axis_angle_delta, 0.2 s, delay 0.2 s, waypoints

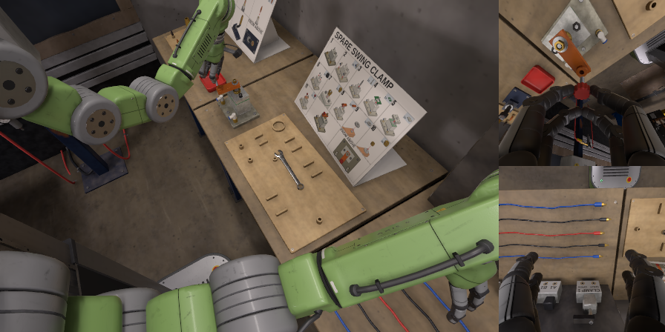R 561 -319 270, 0 0 -100, 0 100 0, 126, tips 18 -74 147, 18 74 147, -18 74 147, -18 -74 147. L 475 492 189, -24 23 -94, -68 -73 0, 20, tips 19 18 147, 18 -18 147, -18 -7 143, -18 6 143. Base. Camera 299 -316 817, 15 53 -83, 88 -46 -14

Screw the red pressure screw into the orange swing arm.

right position: 0.0 -0.1 0.0; rotation: 0.34 -0.94 0.05 0.1
left position: 0.4 -0.5 -0.4; rotation: -0.02 -0.33 -0.95 0.6; gripper: 0.5; thumb: 0.0 -0.9 -0.4; index: 0.0 1.4 -0.4; middle: 0.0 0.4 -0.1; ring: 0.0 -0.4 -0.1
base: 0.0 0.0 0.0
